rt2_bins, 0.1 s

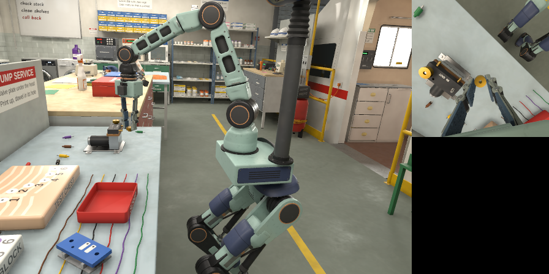R 456 -175 129, 1 0 -100, -80 61 -1, 29. Base. Camera 397 1007 455, -21 -93 -31, -98 21 5

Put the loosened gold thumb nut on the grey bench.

0 124 130 121 129 129 89 212 128 128 128
